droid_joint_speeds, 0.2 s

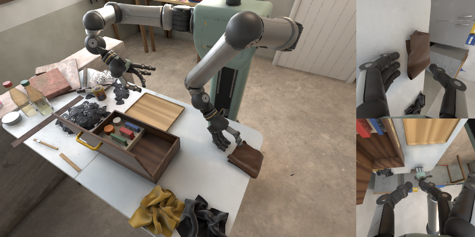R joints 102 71 -88 107 -67 46 -39, 480 -222 232, -5 75 -66, -100 -4 3, 13, tips 0 -16 145, 23 103 129, 0 14 147, -23 103 129. L joints 116 -13 -140 110 -79 17 95, 444 199 44, 13 73 -67, 11 66 74, 64, tips 0 40 145, 23 -42 146, 0 -42 147, -23 -42 147. Torso joints 585. Base. Camera 945 253 729, -57 -36 -74, -49 87 -4

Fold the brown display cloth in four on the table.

[0.00, 0.00, 0.00, 0.01, 0.00, 0.00, 0.00, 0.90, 0.000, 0.000, 0.000, 0.000, 0.000, 0.000, 0.000, 0.000, 0.000, 0.000, 0.000, 0.000, 0.03, -0.08, 0.11, -0.05, -0.07, 0.11, 0.00, 0.41, 0.000, 0.000, 0.000, 0.000, 0.000, 0.000, 0.000, 0.000, 0.000, 0.000, 0.000, 0.000, 0.000, 0.000, 0.000, 0.00]
